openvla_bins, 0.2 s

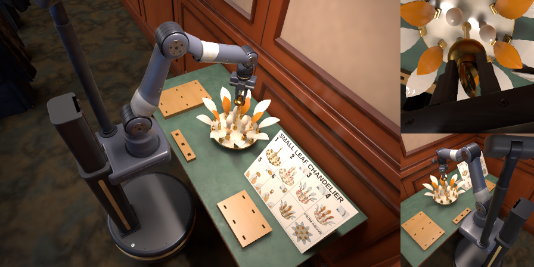R 191 -174 1215, 0 63 78, 94 25 -21, 25. Base. Camera 1096, 1 -63 -78

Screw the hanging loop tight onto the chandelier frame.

128 128 128 127 180 192 23 128 128 128
